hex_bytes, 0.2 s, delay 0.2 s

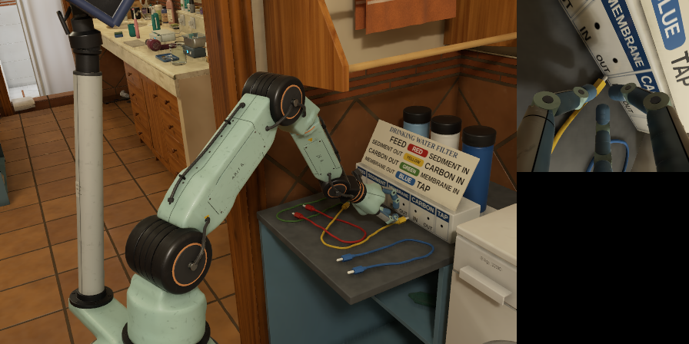R 325 719 1279, 70 61 37, 67 -39 -63, 18, tips 0 -17 147, 14 8 146, -15 9 146. Base. Camera 1487, -3 41 91, 100 7 0

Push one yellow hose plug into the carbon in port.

7D37F2842800800800DD7800800800800800800800800800800800800
